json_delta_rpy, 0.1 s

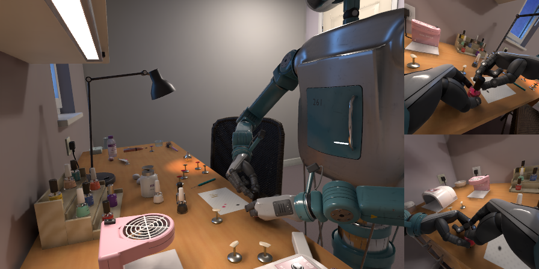R 380 -8 60, -22 75 -62, 96 28 0, 1, tips 12 36 123, 16 59 126, 6 45 63. L 378 -1 21, 0 -88 -47, -100 1 0, 9, tips 16 -30 123, 15 -65 125, 6 -45 63. Camera 668 566 339, -25 -95 -17, -96 26 -5

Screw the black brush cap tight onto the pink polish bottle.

{"right": {"grip": 0.00}, "left": {"position": {"x": 0.3, "y": 0.2, "z": -0.3}, "grip": 0.00}}
